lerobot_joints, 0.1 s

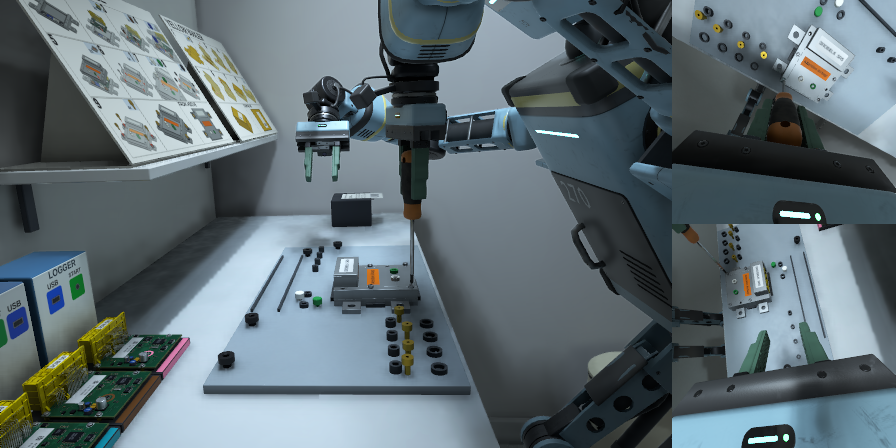R joints 107 49 -58 90 -67 84 -49, 555 -199 185, 0 66 -75, 100 1 1, 42. L joints 154 24 -103 115 119 -79 103, 392 58 193, 1 0 -100, 31 -95 0, 33. Torso joints 364. Base. Camera 451 759 308, 8 -97 -23, -100 -7 -4
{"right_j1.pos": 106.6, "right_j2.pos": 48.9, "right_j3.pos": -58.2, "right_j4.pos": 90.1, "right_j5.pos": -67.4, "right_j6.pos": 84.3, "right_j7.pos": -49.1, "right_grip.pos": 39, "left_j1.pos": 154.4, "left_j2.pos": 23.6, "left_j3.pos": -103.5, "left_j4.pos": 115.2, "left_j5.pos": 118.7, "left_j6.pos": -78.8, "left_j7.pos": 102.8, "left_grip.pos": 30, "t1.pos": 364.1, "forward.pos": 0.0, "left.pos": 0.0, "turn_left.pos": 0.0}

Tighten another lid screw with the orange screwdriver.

{"right_j1.pos": 106.5, "right_j2.pos": 48.9, "right_j3.pos": -58.2, "right_j4.pos": 90.1, "right_j5.pos": -67.4, "right_j6.pos": 84.2, "right_j7.pos": -49.1, "right_grip.pos": 39, "left_j1.pos": 152.5, "left_j2.pos": 23.9, "left_j3.pos": -102.2, "left_j4.pos": 115.3, "left_j5.pos": 117.2, "left_j6.pos": -79.9, "left_j7.pos": 115.1, "left_grip.pos": 0, "t1.pos": 364.1, "forward.pos": -0.1, "left.pos": 0.1, "turn_left.pos": 0.0}
